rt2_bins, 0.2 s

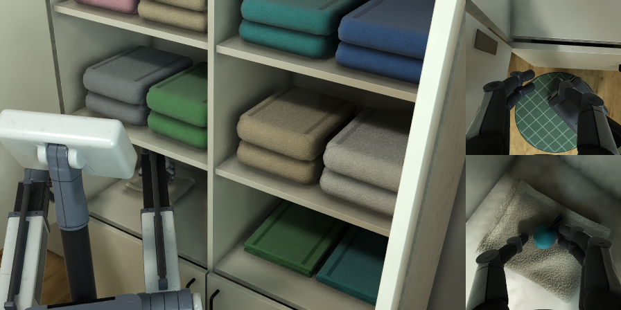R 780 -231 900, 46 -11 -88, -12 -99 6, 47, tips 0 -33 146, 12 32 147, -12 32 147. L 576 52 947, 26 -26 -93, -71 -71 0, 26, tips 0 22 145, 12 -21 147, -12 -21 147. Camera -979 -85 2026, 84 -20 -51, -21 -98 2

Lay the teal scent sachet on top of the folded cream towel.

0 126 128 132 128 123 128 158 128 128 128 128 128 128 128 128 128 128 128 128 128 128 128 202 128 128 128 128 128 128 128 128 128
